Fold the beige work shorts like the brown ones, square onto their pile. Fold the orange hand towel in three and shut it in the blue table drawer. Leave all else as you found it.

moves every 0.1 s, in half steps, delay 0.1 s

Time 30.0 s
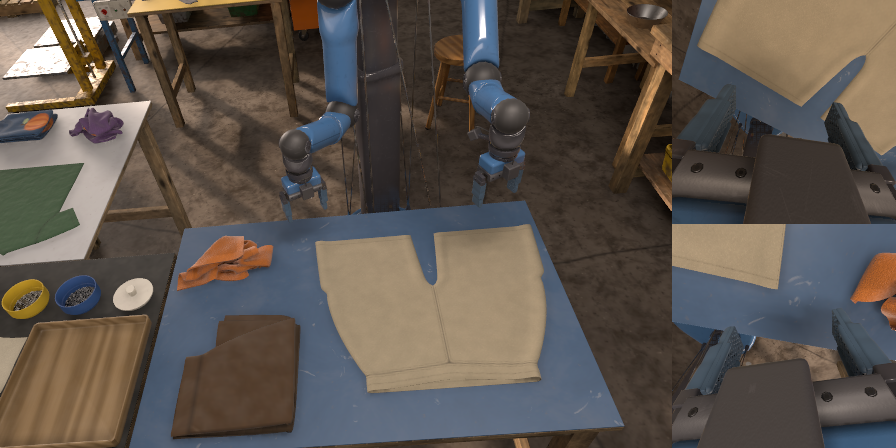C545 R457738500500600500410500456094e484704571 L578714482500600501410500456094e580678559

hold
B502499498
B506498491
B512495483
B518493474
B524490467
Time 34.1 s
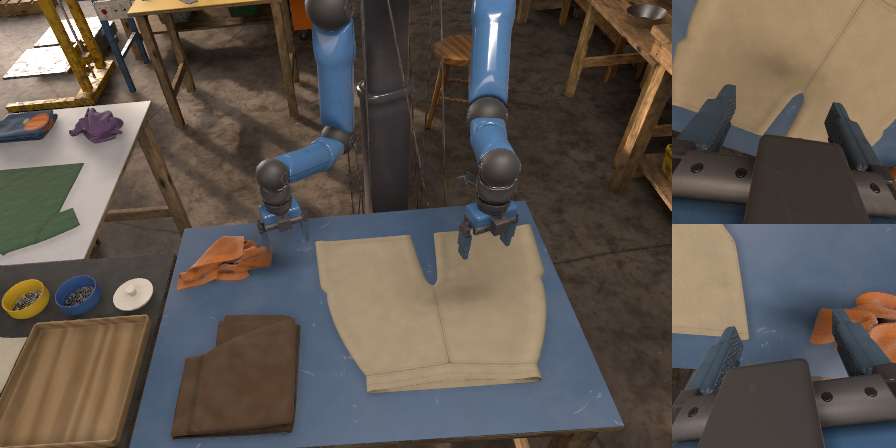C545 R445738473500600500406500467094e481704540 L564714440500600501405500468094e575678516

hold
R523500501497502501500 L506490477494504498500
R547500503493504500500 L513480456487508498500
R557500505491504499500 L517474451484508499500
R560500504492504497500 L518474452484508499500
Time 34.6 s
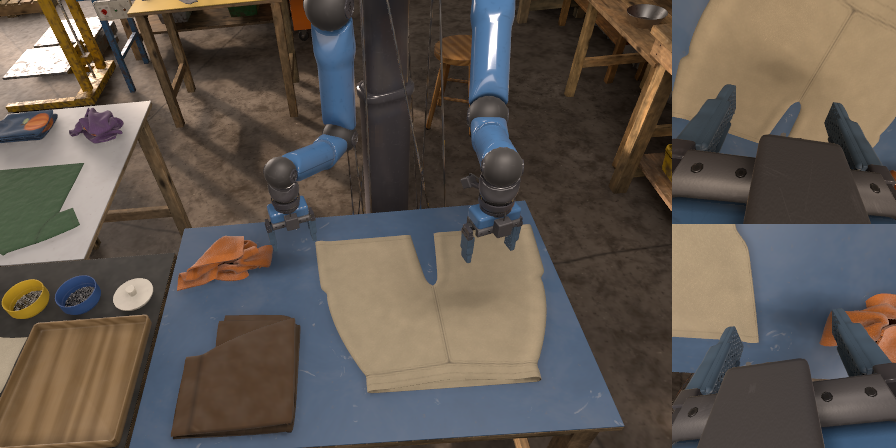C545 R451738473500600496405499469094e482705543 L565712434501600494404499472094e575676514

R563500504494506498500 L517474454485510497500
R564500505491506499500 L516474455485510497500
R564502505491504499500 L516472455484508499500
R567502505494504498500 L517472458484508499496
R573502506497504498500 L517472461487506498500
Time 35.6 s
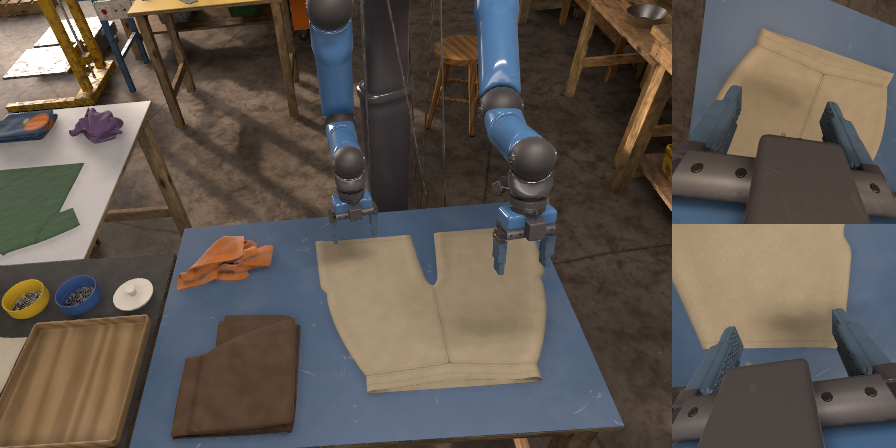C545 R495740478500599490402497479094e480703560 L575696409502596471401497485083e580663503

R596510526502506497500 L520468467489504498500
R597512528502504497500 L521468466489504498496
R598512526503504499500 L523468467492502497500
R597512525503504499500 L521466469492502497496
R594512525502506497500 L521466469491504499500
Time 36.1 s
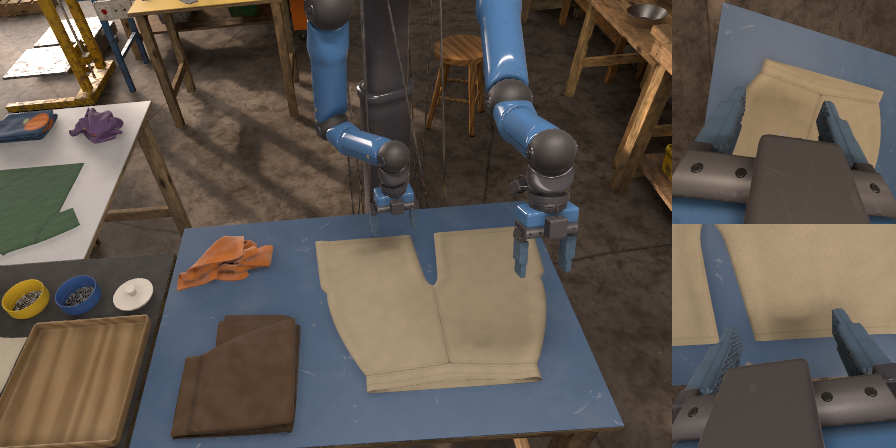C545 R519743485499600491401498483094e476704556 L581688401503593464401498488071e581657499

R591510523502506497500 L523466470491504499497
R586510520504504498500 L524464472491504499500
R581512519504504498497 L522464474491504499496
R576512516503504499500 L524464475491504496500
R574510512503502499493 L524464475491504496496
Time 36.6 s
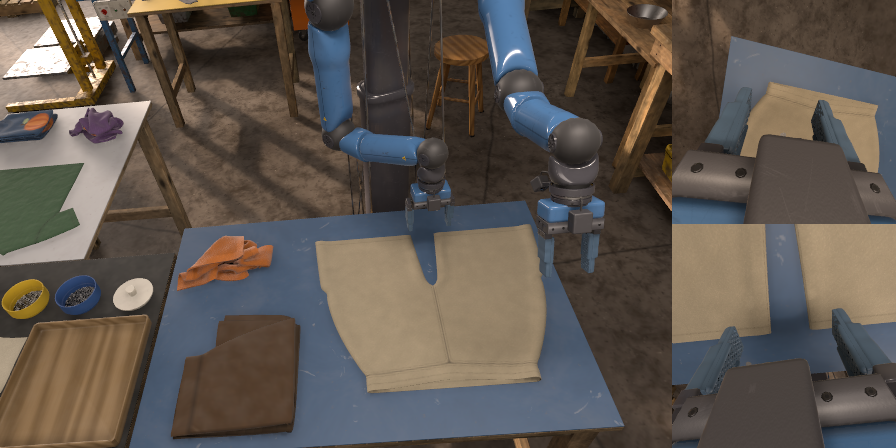C545 R542746491500600493401499488094e481705546 L587678393502590456400499492064e585650496

R571510512 L524464475491504499500
R570510514501502498490 L523464480491502499500
R569510513 L515478488496502499500
R567510512503502499496
R565512511
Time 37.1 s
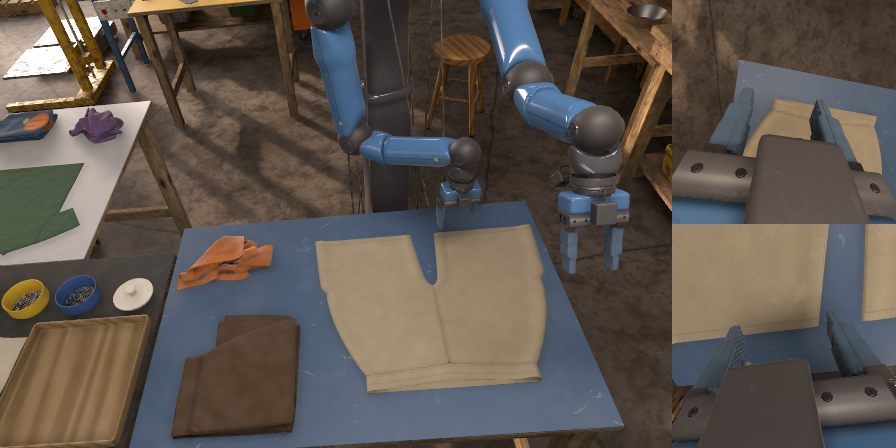C545 R562749494500600494401499490080e493704538 L592671388502587450400500495060e588644493

R565512511501502498497 L499500502
R563512511501502498500
R561510513503502499497
R560512512
R559512509501502498496
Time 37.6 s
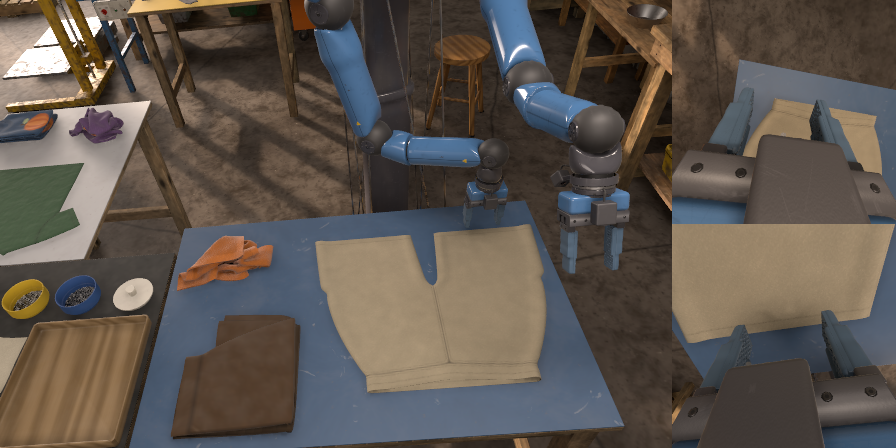C545 R581753497499600496400499492074e509700532 L592671388502587450400500495060e588644493

R558512511
R556512509503502499497
R553512507
R550512508503502499496
R550514508
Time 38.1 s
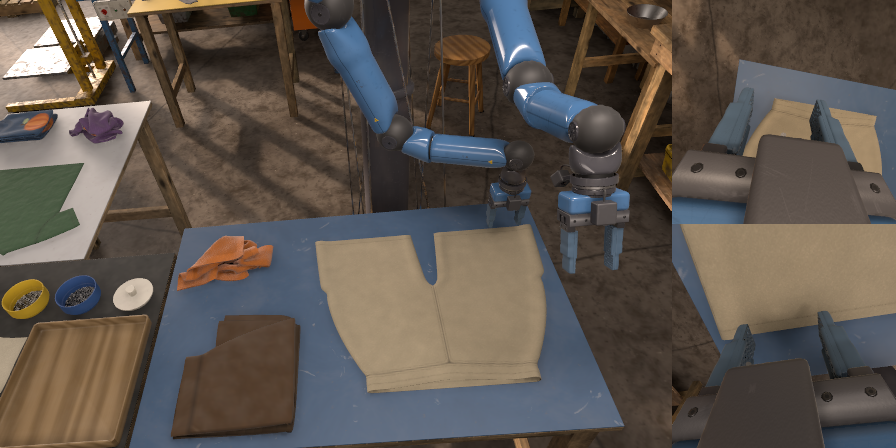C545 R595757499499600498400499493063e520696530 L592671388502587450400500495060e588644493

R549514507501500498497
R545514504501502498500
R541512504
R525506502
R506502502501500498500
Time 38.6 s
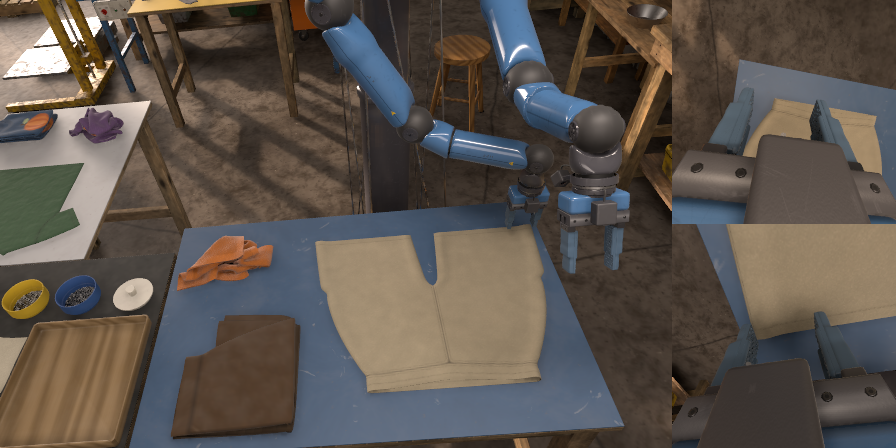C545 R607761501500600499400500495060e533687527 L592671388502587450400500495060e588644493

R500500500
hold
hold
hold
R499508502
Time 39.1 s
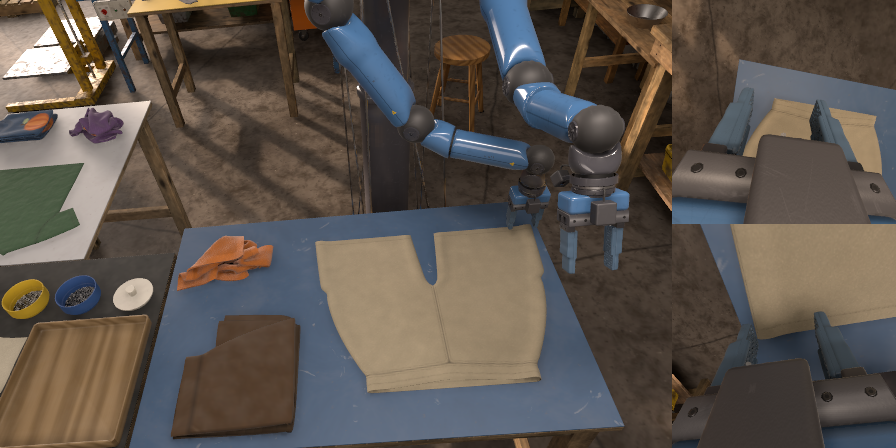C545 R607761501500600500400500495060e533687527 L592671388502587450400500495060e588644493

R499516502
R499520502
R499520502
R498520503
R498518503
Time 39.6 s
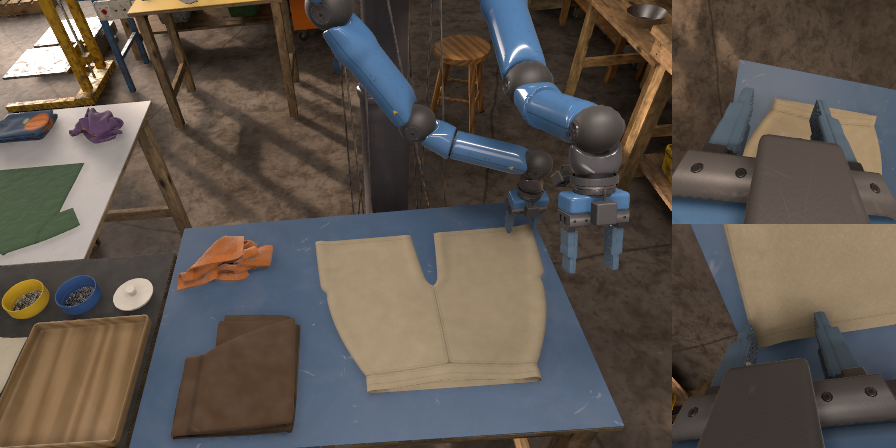C545 R607766501500600500400500495060e534687526 L592671388502587450400500495060e588644493

R498518503
R499518502
R499512502
hold
hold
